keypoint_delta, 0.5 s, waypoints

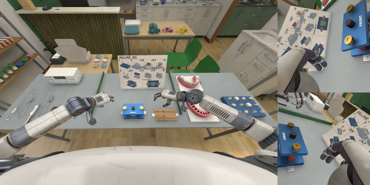R 148 566 323, -32 95 2, -76 -27 59, 60, tips 15 10 124, 23 84 125, 6 85 125, -10 40 66, -21 39 59. L -218 567 316, -9 93 34, -81 13 -57, 60, tips 15 -9 124, 24 -84 125, 6 -84 125, -10 -40 66, -21 -39 59. Base. Head 0 54. Camera 713, 0 81 58, 100 0 0

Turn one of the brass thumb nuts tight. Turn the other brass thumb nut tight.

R500500500504501497497499503t500500500i500500500m500500500r500500500l500500500 L494500500496501490486494515t500500500i500500500m500500500r500500500l500500500 B500500500
